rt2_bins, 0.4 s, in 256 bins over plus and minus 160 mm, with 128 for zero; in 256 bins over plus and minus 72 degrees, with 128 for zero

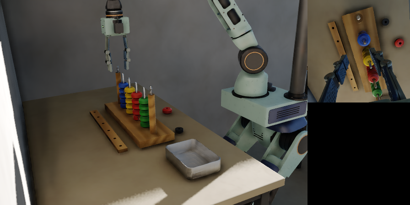R 526 -207 222, 1 0 -100, -100 1 -1, 54. Base. Camera 892 929 484, -39 -86 -34, -90 43 -5

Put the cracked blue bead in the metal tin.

0 112 113 122 128 128 128 155 128 128 128
